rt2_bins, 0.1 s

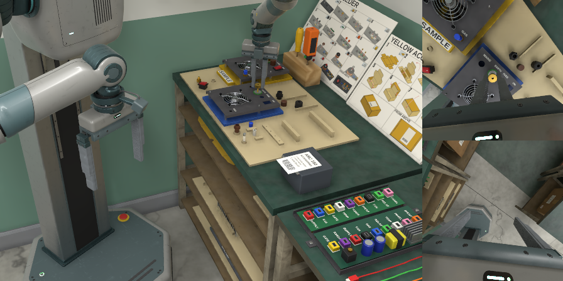R 467 -232 300, 0 0 -100, 0 -100 0, 128. L 252 637 87, 0 0 -100, 91 42 0, 24. Base. Camera 1230 -819 1027, -52 63 -57, 77 64 1

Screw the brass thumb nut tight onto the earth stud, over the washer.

0 128 128 128 128 128 128 0 128 128 127 128 128 128 217 128 128 128
